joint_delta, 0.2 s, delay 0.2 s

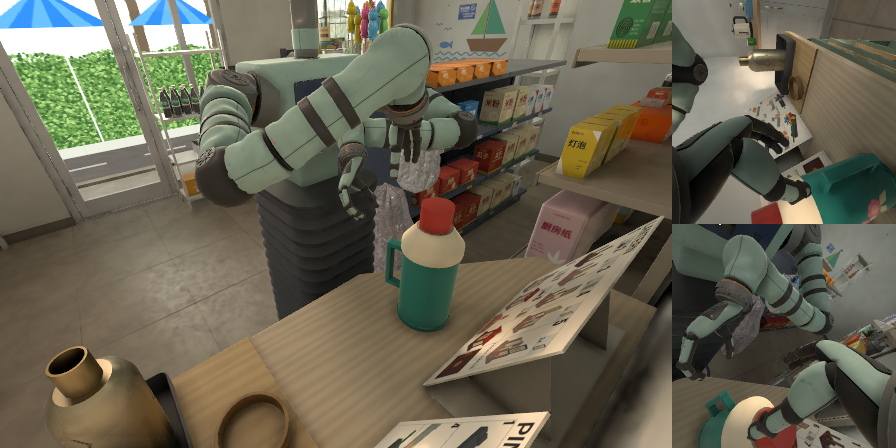R joints 66 40 -33 98 -114 118 97, 400 -81 348, 0 0 -100, -39 92 0, 81, tips 13 -8 104, 18 86 105, 3 87 105. L joints 69 16 -80 129 50 -115 63, 315 -88 224, 69 16 -70, -22 98 0, 50, tips 13 -8 104, 18 -71 106, 3 -70 105. Torso joints 392. Base. Camera 746 -506 559, -68 52 -53, 63 78 -4

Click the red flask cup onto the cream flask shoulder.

done
